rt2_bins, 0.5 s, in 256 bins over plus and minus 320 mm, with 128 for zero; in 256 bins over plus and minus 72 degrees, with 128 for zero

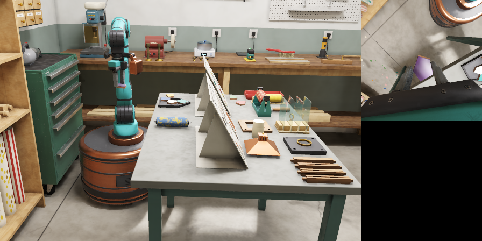R 382 -488 172, 0 0 -100, -2 100 0, 47. Base. Camera 1375 -1850 600, -40 85 -36, 90 43 2

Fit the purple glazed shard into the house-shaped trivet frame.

0 128 128 128 128 128 128 177 126 159 123
